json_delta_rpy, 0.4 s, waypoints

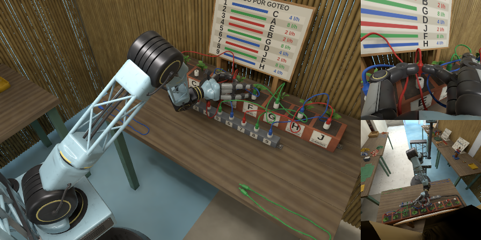R 927 42 161, 97 -25 0, -25 -97 0, 5, tips 0 -17 157, 30 106 172, 0 12 160, -30 95 176. Base. Camera 120 -594 953, 42 56 -72, 76 -65 -6

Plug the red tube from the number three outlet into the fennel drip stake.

{"arm": {"position": {"x": -1.2, "y": 2.1, "z": -3.9}, "rotation": {"roll": 0.0, "pitch": 0.0, "yaw": -0.3}, "grip": 0.00, "thumb": {"thumb_x": 0.0, "thumb_y": 10.1, "thumb_z": -5.4}, "index": {"index_x": 0.0, "index_y": 1.8, "index_z": -0.9}, "middle": {"middle_x": 0.0, "middle_y": -16.6, "middle_z": -9.6}, "ring": {"ring_x": 0.0, "ring_y": 0.1, "ring_z": 0.0}}}
